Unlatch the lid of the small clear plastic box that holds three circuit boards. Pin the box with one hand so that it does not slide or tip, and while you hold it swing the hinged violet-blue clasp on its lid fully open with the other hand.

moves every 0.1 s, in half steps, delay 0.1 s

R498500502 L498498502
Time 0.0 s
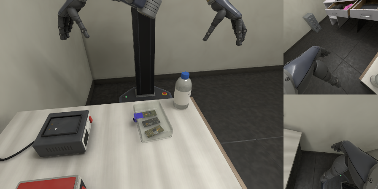C536 R431539411507599485406512532096t515488623i521606624m504606625r487607622l472604602e506521456 L571544398487597481405493530096t515512623i521394624m504394625r487393622l472396602e612490467

Rt507504501i500503499m500501500
Rt537527501i501509496m500509499r500504499
Rt558557487i503525486m500522495r499513495l497504497
Rt552583467i505531479m500539482r497528485l494509493
Rt513590453i505531475m500536479r495531480l490516486
Rt487564462l491516485
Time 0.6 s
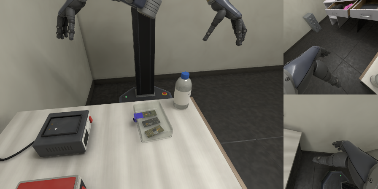C536 R431539411507599485406512532067t579553605i525632609m504637616r486626613l469608600e506521456 L571544398487597481405493530096t515512623i521394624m504394625r487393622l472396602e612490467

Ri501503496m501507493r498509492l494508492
Rt488510495i500499502m501499501r500503497l497503496
Rt495497506i501491509m500474517r501489509l499499500
Rt490490513i502482515m500418515r503441520l502475512
Rt483483516i503476517m501394474r506401493l511435504
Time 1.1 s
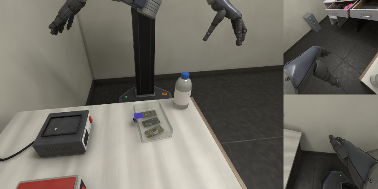C536 R431539411507599485406512532024t558599580i527638603m504637615r483636606l462616593e506521456 L571544398487597481405493530096t515512623i521394624m504394625r487393622l472396602e612490467

Rt476482512m501418446r506411452l516422472
Rt483488505i501490506r504452439l512447451
Rt490493502i500493504l507481460
Ri499493503m500500493l503500484
Rt499498502m500501495r500501496l501501495 Lt500499500i500501500m500501500r500501500
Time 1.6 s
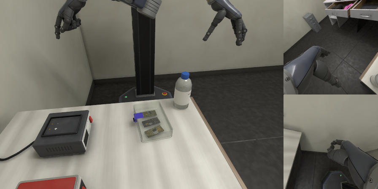C536 R431539411507599485406512532000t534580594i529615619m505539569r490537562l477536561e506521456 L571544398487597481405493530096t515512623i521394624m504394625r487393622l472396602e612490467

R504502498500498496500t500499500l500501496 L492498497500504498500t500491501i500509501m500509500r500509500l500507504
R509506489497498490500t500499500m500501497r500500499l500501497 L479498488498508496500t500489501i500512501m500512500r500512500l500509505
R518512478496496484500 L461498478495516494500t500485501i500514501m500512500r500512500l501509504
R527518467493492477500 L446496468495524492500t500487500i500512500m500512500r500512500l501510504
R536522458493490471500 L433494457495530490500t500487500i500512500m500512500r500512500l501509503e455494461
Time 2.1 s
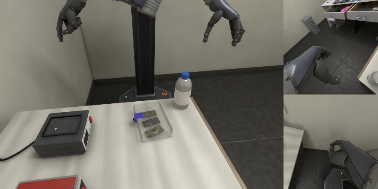C536 R435541407516597483407521529000t533578594i529610621m505540564r490538559l478537555e506518454 L566544395488597480408497539077t515499624i521408626m504406625r488406622l472405607e607491462

R539526453492490467500 L422494452495534489500t500487500i500511500m500512500r500512500l500513502e449490459
R541528449490490463500 L418496449493536489500t500487500i500512500m500512500r500512500l500514501
R543528449490490463500 L418498449493536489500t500489500i500512500m500512500r500512500l500511500
R545528449490490465500e482470480 L420504450493536489500t500491500i500512500m500512500r500512500l500510499e448508466
R545528449490490465500 L420508450491536489500t500491500i500513500m500512500r500512500l500510500e448506469
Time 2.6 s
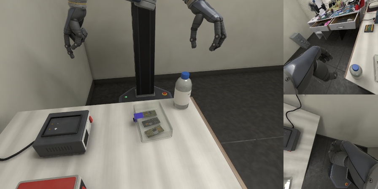C536 R447549393548585479416552517000t533578594i529610621m505540564r490538559l478538555e502509449 L545543380492597478426508566040t515480624i521427626m504425625r488425622l473423610e593490452

R545528451490490463500 L422514450491536489500t500491500i500512500m500512500r500512500l500511500e449512471
R545530451490488463500 L422522450493536489500t500490500i500506500m500507500r500505500e449520473
R545530449490488465500 L424532452493536489500t500496500i500504500m500505500r500505500l500505500e449526475
R544530447490490465500 L429540456491536489500t500496500m500504500r500504500l500503500e449530477
R545530449490490465500 L433550457491536489500t500499500i500502500m500501500e456536483
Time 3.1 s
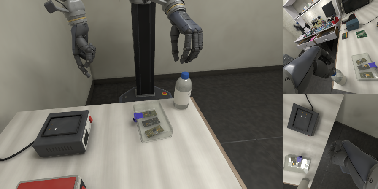C536 R460556380574564479435576505000t533578594i529610621m505540564r490538559l478538555e496506444 L526548368494597475451519585016t515469625i521439626m504438625r488436622l473436609e582494446

R547530449490490465500 L437556459493536489500t501492498i500505498m500502499r500502500e452538483
R547532449490490465500 L441562462493536489500t500499500i500501500m500501500l500501500
R545534449490490465500 L446566466493536489500t500499500i500499500m500501500
R545532451490490465500 L450568469493534489500
R543528455492490467500 L457568473493532491500i500499500
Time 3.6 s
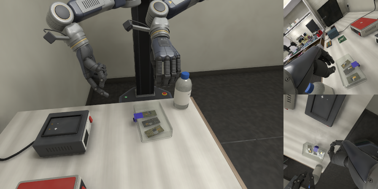C536 R473563365592534483464593492000t533578594i529610621m505540564r490538559l478538555e484508437 L508564356496595471485528595010t516466624i521442625m504440625r488440622l472438609e569504442

R538524462493492473500 L465560478493528493500e462536498
R531522468494494479500 L474550483493524495500
R524516477496496484500 L483536490496516496500
R515510486497498490500 L489524495498510496500
R508504495497500494500 L494510499498506498500
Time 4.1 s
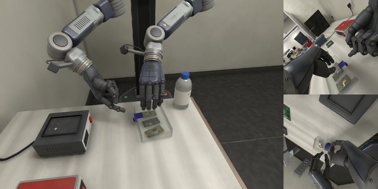C536 R483568354599509489489598485000t533578594i529610621m505540564r490538559l478538555e468514433 L499579350495594467510533594011t515466624i521440625m504440625r488440622l472438609e560513441

L500504502
R502500504
hold
hold
L500498502
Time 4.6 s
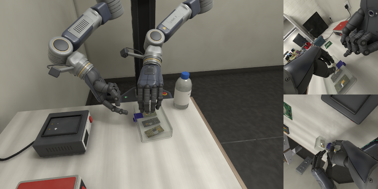C536 R484569353599506489492598484000t533578594i529610621m505540564r490538559l478538555e467516433 L498581349495594466513534593011t515466624i521440625m504440625r488440622l472438609e559515442

R500498504
R501496506
hold
hold
hold
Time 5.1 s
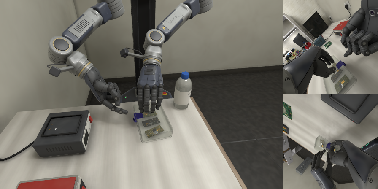C536 R484569353599507489492598484000t533578594i529610621m505540564r490538559l478538555e467516433 L498581349495594466513534593011t515466624i521440625m504440625r488440622l472438609e559515442

R500498504 L502500502
L505508493
L507518489
L505520493
L502520500
L502520502
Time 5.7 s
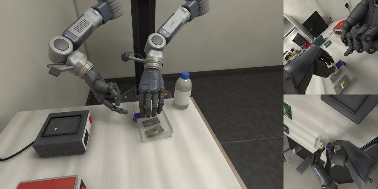C536 R484569354599507489492598484000t533578594i529610621m505540564r490538559l478538555e467515433 L499584347495594466513534593008t515463623i521440625m504440625r488440622l472438609e556517442

L502522502t499503501
L502524502t499506502
L502524502t499508503
Lt499512504
Lt498515504
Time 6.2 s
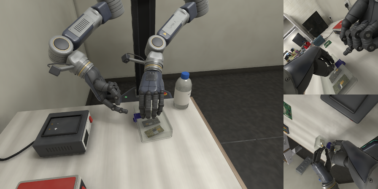C536 R484569354599507489492598484000t533578594i529610621m505540564r490538559l478538555e467516433 L499585347495594466513535593001t516456621i521440625m504440625r488440622l472438609e556519442

Lt498518505
Lt498520505
R502502498 Lt498521505
R507512487500498500500 L502524504t498523505
R510522481 L501528506t497525505
R507530489 L501530506t497526505
R506532497 L501532506t497528505
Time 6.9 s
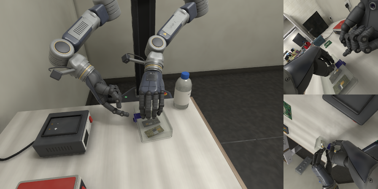C536 R485572351599507490492598484000t533578594i529610621m505540564r490538559l478538555e460519432 L499585346495594465513535593002t516457622i521440625m504440625r488440622l472438609e556519442

R508532501 Lt497530505
R510528501 Lt497532505
R512524503 Lt496533505
R512516503 L503534506t496535505
R517508504 Lt496536505
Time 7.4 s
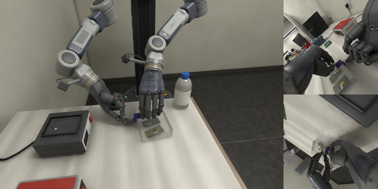C536 R488579352599507490492598484000t533578594i529610621m505540564r490538559l478538555e459524433 L499585346494594465513535593003t516458622i521440625m504440625r488440622l472438609e555519442

R517502504 Lt496537504
R514500502 Lt496538503
R512500501 Lt496539503
R508498501i500499501 Lt496539503
R506496501 Lt496540503
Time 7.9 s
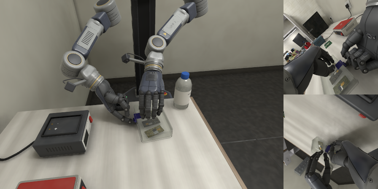C536 R491580352599507489492598484000t533578594i529610621m505540564r490538559l478538555e463523434 L499585346494593465513536593005t516460623i521440625m504440625r488440622l472438609e555519442

R506492501i500499501
R504488502
R504486500 L501538510
R504486500 Lt497539503
R504484500500500500500 L503536510
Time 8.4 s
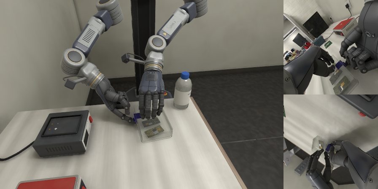C536 R491578353599507489491598484000t533578594i529614620m505540564r490538559l478538555e465522434 L499585346494593465512536593005t516460623i521440625m504440625r488440622l472438609e555519442

R502484498i500492503
R498486498
R492486497i500485506
R488488497i500483507
R488492497i500481508
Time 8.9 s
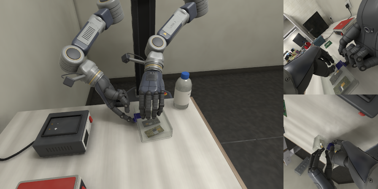C536 R491576352599507489491598485000t533578594i528621616m505540564r490538559l478538555e466521433 L499585346494593465512535593006t516461623i521440625m504440625r488440622l472438609e555519442

R492502499i499485505
R488510497i500495501
R486508498i500501500
R483504496i500507498 Lt496538503
R485498496i500507498
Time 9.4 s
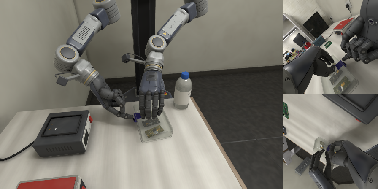C536 R486575351599507489491598484000t533578594i529604623m505540564r490538559l478538555e461521433 L499585346494593465512536593006t516461623i521440625m504440625r488440622l472438609e555519442

R486494498
hold
hold
R502500500 Lt495538503
hold
R502502500
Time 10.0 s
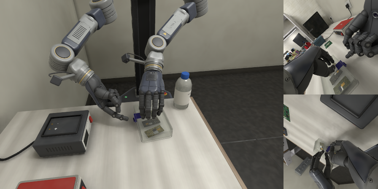C536 R484574351599507489491598484000t533578594i529609622m505540564r490538559l478538555e459521433 L499584346494593465512536593006t516461623i521440625m504440625r488440622l472438609e555519442

R504508502
R508516503
R514522502 Lt496537502
R516524502
R514520502 Lt496536502
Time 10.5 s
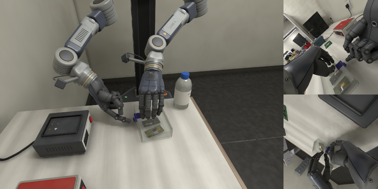C536 R487578351599507489491598484000t533578594i529609622m505540564r490538559l478538555e459523433 L499585346494593465512536593006t516461623i521440625m504440625r488440622l472438609e555519442

R512512503 Lt496536503
R515506506e510496497
R517504506
R515502504 Lt496537504
R512500503
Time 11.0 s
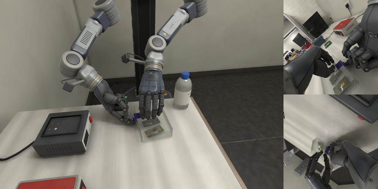C536 R490580352599507489491598484000t533578594i529609622m505540564r490537559l478538555e462523433 L499585346494593465512535593006t516461622i521440625m504440625r488440622l472438609e555519442

R508498501 Lt496538504
R506496501 Lt496538503
R506492501
R506488501
R506486501
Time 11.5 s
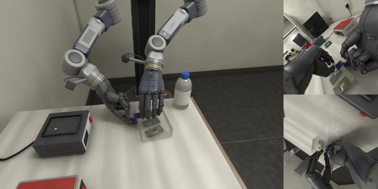C536 R491579353599507489491598484000t533578594i529613620m505540564r490538559l478538555e465521434 L499584346494593465512536593006t516462623i521440625m504440625r488440622l472438609e555519442

R504488500i499495502
R504490500i499494502
hold
Lt497538503
Ri500491504
R502498502500500498500i500490504
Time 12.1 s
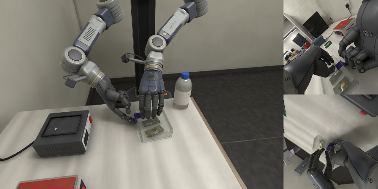C536 R492577353599507489491598484000t533578594i529618617m505540564r490537559l478538555e466520434 L499585346494594465512535593007t516462623i521440625m504440625r488440622l472438609e555519442

R500498502499504492500i500488505
R496500502496506486500i500487505
R494500503496508482500i500486506
R494500505496510478500i500485506
R494498505494512479500i499484506
